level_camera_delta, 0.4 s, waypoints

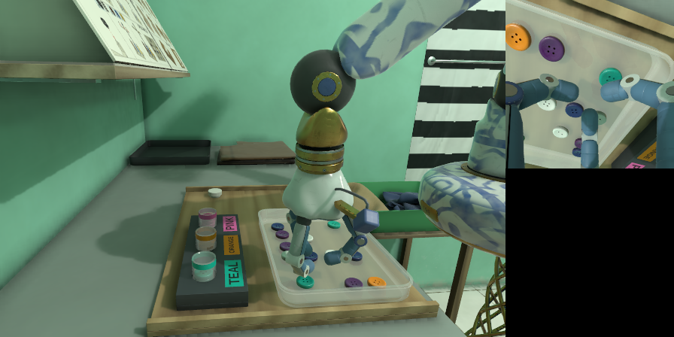R 94 256 393, 5 100 8, -99 5 11, 25, tips 0 -21 132, 18 10 133, -18 10 133. Base. Camera 1092, 1 28 96, 100 -2 0

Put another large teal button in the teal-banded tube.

R486490482482500515501i500500501m500500499 B501500500
